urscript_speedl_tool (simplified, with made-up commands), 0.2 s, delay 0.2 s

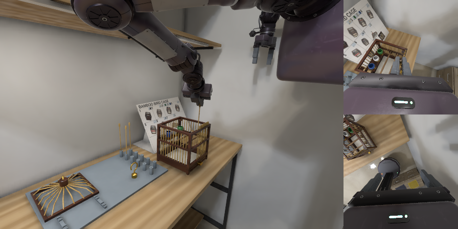R 461 -41 908, 0 100 0, 86 0 51, 110. L 131 151 744, 28 65 71, 93 1 -38, 7. Base. Camera 487, 1 27 96, 100 -4 0

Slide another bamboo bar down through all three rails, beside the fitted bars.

right: speedl(in_tool([0.000, 0.000, 0.000, 0.00, 0.00, 0.00]), a=5)
right: rq_move(0)
left: speedl(in_tool([-0.044, -0.001, 0.037, 0.00, 0.00, 0.00]), a=5)
left: rq_move(245)
set_base([0.000, 0.000, 0.00])
